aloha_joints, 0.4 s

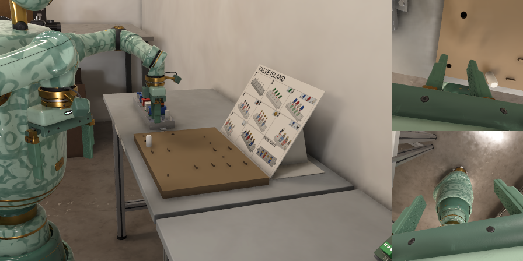R joints 147 85 -117 138 -116 126 -140, 311 -340 182, 0 0 -100, -50 -86 0, 110. L joints 109 70 -106 127 119 -100 110, 391 301 70, 1 1 -100, 37 -93 0, 33. Torso joints 293. Base. Camera 607 -1057 520, -5 94 -34, 100 6 3
[1.906, 1.216, -1.843, 2.225, 2.083, -1.747, 1.922, 0.30, 2.570, 1.488, -2.049, 2.411, -2.032, 2.194, -2.449, 1.00, 0.293, 0.000, 0.000, 0.000]

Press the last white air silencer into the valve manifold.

[1.907, 0.955, -1.853, 2.273, 2.063, -1.677, 2.194, 0.30, 2.574, 1.489, -2.045, 2.411, -2.029, 2.200, -2.452, 1.00, 0.291, 0.000, 0.000, 0.000]
